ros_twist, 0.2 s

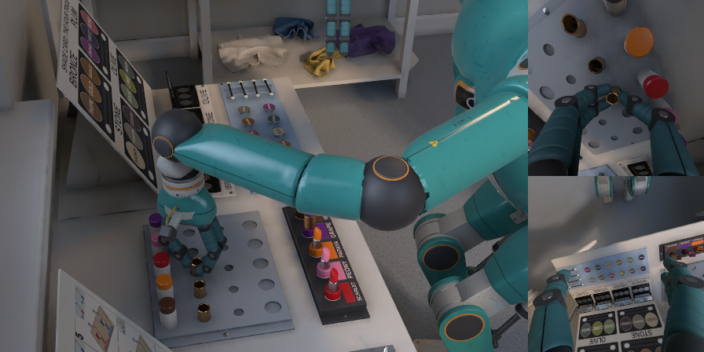R 385 -49 256, 0 0 -100, 0 100 0, 126, tips 0 -75 146, 12 74 147, -12 74 147. L 619 307 30, -4 1 -100, 94 -33 -4, 9, tips 0 12 145, 12 -14 147, -12 -14 147. Camera 518 1133 816, -1 -80 -60, -100 1 0

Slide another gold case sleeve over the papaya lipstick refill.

right_twist: {linear: {x: 0.000, y: 0.000, z: 0.000}, angular: {x: 0.00, y: 0.00, z: 0.00}}
right_gripper: {position: 0.126}
right_thumb: {thumb_x: 0.000, thumb_y: 0.000, thumb_z: 0.000}
right_index: {index_x: 0.000, index_y: 0.000, index_z: 0.000}
right_middle: {middle_x: 0.000, middle_y: 0.000, middle_z: 0.000}
left_twist: {linear: {x: -0.050, y: -0.009, z: 0.054}, angular: {x: 0.00, y: 0.00, z: 0.00}}
left_gripper: {position: 0.000}
left_thumb: {thumb_x: 0.000, thumb_y: 0.000, thumb_z: 0.000}
left_index: {index_x: 0.000, index_y: 0.000, index_z: 0.000}
left_middle: {middle_x: 0.000, middle_y: 0.000, middle_z: 0.000}
